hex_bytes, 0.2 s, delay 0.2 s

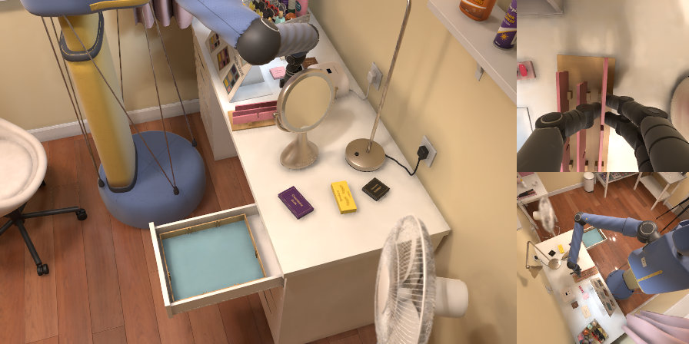R 151 1360 1431, 0 100 0, 21 0 -98, 0, tips 0 -11 176, 15 10 178, -15 10 178. Base. Camera 1558, 1 77 63, 100 -2 0

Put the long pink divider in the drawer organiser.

7568796697BF84D9B8FF2800800800800800800800800800800800800
